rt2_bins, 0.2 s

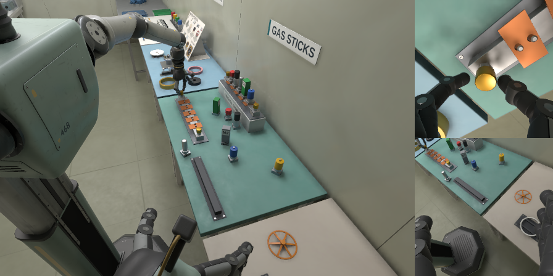R 422 -272 462, 25 77 -58, 91 -39 -13, 126, tips 0 -75 145, 23 74 147, 0 74 147, -23 74 147. L 247 808 74, 1 0 -100, -39 -92 0, 34, tips 0 26 145, 23 -101 131, 0 -25 147, -23 -103 129. Base. Camera 450 -425 798, -3 75 -67, 100 4 0

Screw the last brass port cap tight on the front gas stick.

0 128 128 128 128 128 128 0 128 128 128 128 128 128 128 128 128 128 128 128 128 128 128 129 127 134 188 128 128 128 128 128 128 128 128 128 128 128 128 128 128 128
